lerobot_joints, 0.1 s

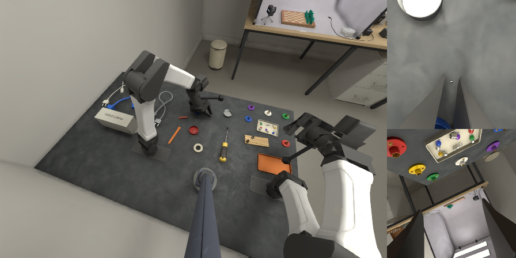R joints -15 -53 147 32 73 6, 289 -308 134, 83 7 -56, 9 96 25, 75. L joints 23 16 118 36 69 110, 357 66 20, 1 -39 -92, -100 8 -5, 18. Camera -97 21 628, 47 15 -87, 31 -95 0
{"right_j1.pos": -15.3, "right_j2.pos": -53.1, "right_j3.pos": 146.9, "right_j4.pos": 31.9, "right_j5.pos": 73.4, "right_j6.pos": 6.0, "right_grip.pos": 100, "left_j1.pos": 23.1, "left_j2.pos": 16.2, "left_j3.pos": 117.5, "left_j4.pos": 36.2, "left_j5.pos": 69.3, "left_j6.pos": 109.8, "left_grip.pos": 25}

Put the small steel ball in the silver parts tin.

{"right_j1.pos": -15.3, "right_j2.pos": -53.1, "right_j3.pos": 146.9, "right_j4.pos": 31.9, "right_j5.pos": 73.4, "right_j6.pos": 6.0, "right_grip.pos": 100, "left_j1.pos": 22.8, "left_j2.pos": 17.0, "left_j3.pos": 118.2, "left_j4.pos": 34.7, "left_j5.pos": 68.8, "left_j6.pos": 109.5, "left_grip.pos": 25}
